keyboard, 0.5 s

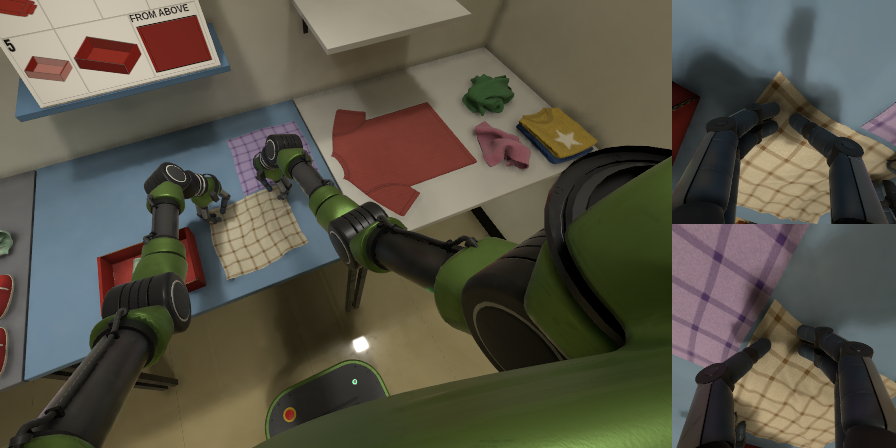R -191 825 601, 0 100 0, 88 0 -48, 28, tips 0 -23 146, 12 22 147, -12 22 147. L -355 825 516, 0 100 0, 58 1 81, 10, tips 0 14 145, 12 -13 146, -12 -13 146. Base. Camera 842, 0 86 50, 100 0 0

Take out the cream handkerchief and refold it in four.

R> d1 r12 s3 z2 thumb 0 -1 0 middle 0 0 -1 L> d1 r13 s4 q1 z11 thumb 0 7 1 index 0 -7 0 middle 0 -7 0
